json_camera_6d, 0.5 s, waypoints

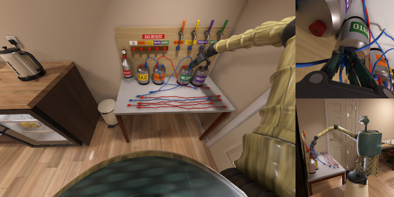R 437 -326 956, -28 20 94, -86 38 -34, 17. Base. Camera 686, 0 -69 -72
{"arm": {"position": [0.437, -0.326, 0.956], "rotation": [0.426, 0.902, -0.068, -0.861, 0.381, -0.337], "gripper": 0.017}, "base": [0.000, 0.000, 0.000]}

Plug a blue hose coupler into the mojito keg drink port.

{"arm": {"position": [0.437, -0.326, 0.956], "rotation": [0.426, 0.902, -0.069, -0.861, 0.381, -0.338], "gripper": 0.034}, "base": [0.000, 0.000, 0.000]}
